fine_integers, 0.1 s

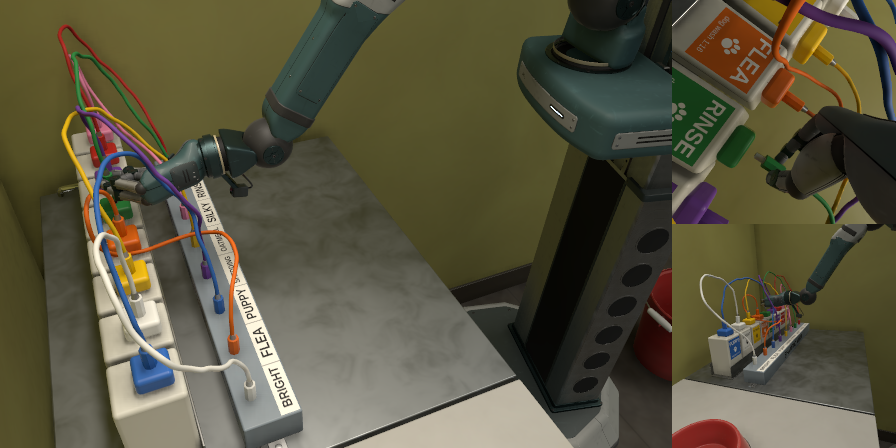R 842 103 217, 88 -45 -14, 47 88 6, 3, tips 15 35 124, 16 59 125, 7 45 63. Base. Camera 636 862 726, -13 -76 -64, -99 16 1
84193,10298,21732,4577,16637,-3076,267,1465,3455,12394,1602,5915,12505,667,4529,6264,0,0,0

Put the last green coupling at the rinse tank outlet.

84247,10297,21522,4587,16637,-3087,22,1574,4533,12070,1774,4875,12193,650,4465,6326,3,0,-2
